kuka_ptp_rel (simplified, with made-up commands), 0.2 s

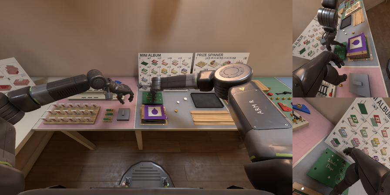R joints 93 14 -120 77 56 -50 85, 596 -47 51, 0 0 -100, 100 0 0, 96, tips 15 -27 114, 21 119 116, 4 121 116, -12 122 112, -29 118 91. L joints 82 49 -88 105 86 -50 -5, 468 123 135, -1 0 -100, -50 86 0, 27, tips 15 -25 125, 24 -68 125, 6 -68 126, -10 -40 66, -21 -39 59. Torso joints 312. Base. Head 0 47. Camera 86 1 601, 66 0 -75, 0 -100 0

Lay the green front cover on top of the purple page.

R: SET_thumb({thumb_x 0.0, thumb_y 7.0, thumb_z 3.3})
R: SET_index({index_x 0.0, index_y -5.2, index_z 2.2})
R: SET_middle({middle_x 0.0, middle_y -3.7, middle_z 1.4})
L: GRIP(27.5)
